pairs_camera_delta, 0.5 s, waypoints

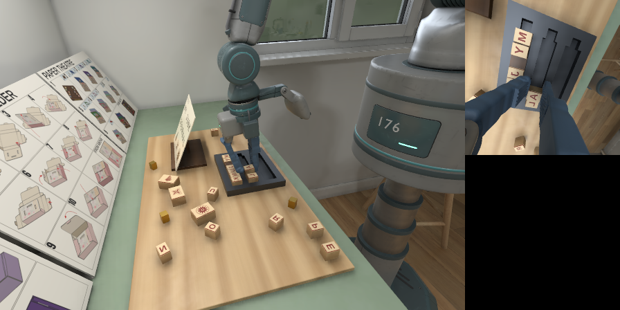R 49 25 615, 15 84 53, 96 -26 12, 23. Base. Camera 381, -4 -86 -51

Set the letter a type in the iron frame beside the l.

position x=+5 y=+7 z=-3 rotation rx=-1.6 ry=-3.5 rz=+5.5 grip=-9 | base forward=+0 left=+0 turn_left=+0.0
